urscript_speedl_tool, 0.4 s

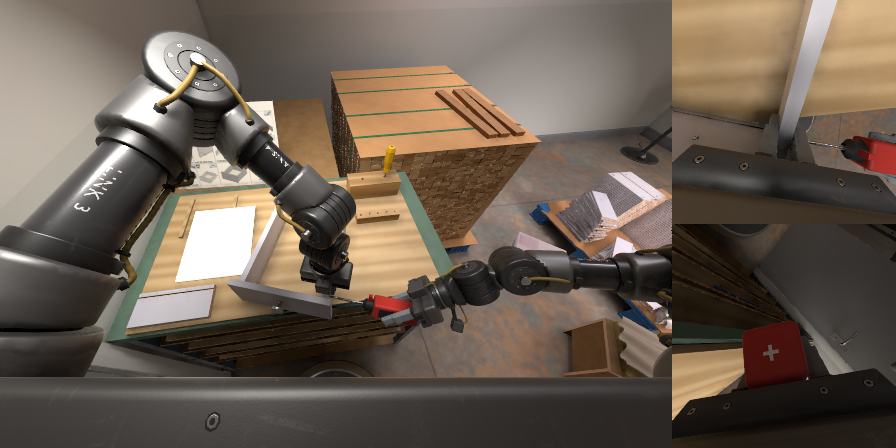R 128 575 170, -81 57 -13, -18 -45 -87, 42. L -20 559 224, 0 100 0, 98 0 -20, 15. Base. Head 0 52. Camera 1514, 0 79 61, 100 0 0

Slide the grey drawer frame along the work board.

speedl(in_tool([0.006, -0.001, -0.008, 0.01, 0.00, -0.01]), a=5) # right
rq_move(181) # right
speedl(in_tool([0.001, -0.013, -0.001, 0.03, 0.00, 0.00]), a=5) # left
rq_move(255) # left
set_base([0.000, 0.000, 0.000])
set_head([0.00, 0.00])
